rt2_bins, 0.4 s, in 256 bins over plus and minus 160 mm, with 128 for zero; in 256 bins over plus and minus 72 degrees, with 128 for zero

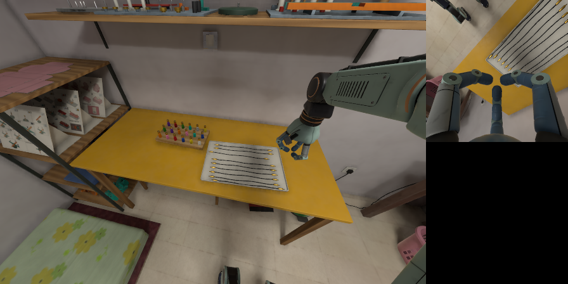R 456 9 304, 0 0 -100, 96 30 0, 14, tips 0 -17 132, 13 7 131, -13 7 131. Base. Head 12 46. Camera 51 225 717, 69 15 -71, 21 -98 0

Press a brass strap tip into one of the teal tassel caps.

0 128 128 128 128 128 128 224 128 128 128 128 128 128 128 128 128 181 183 137 128 128
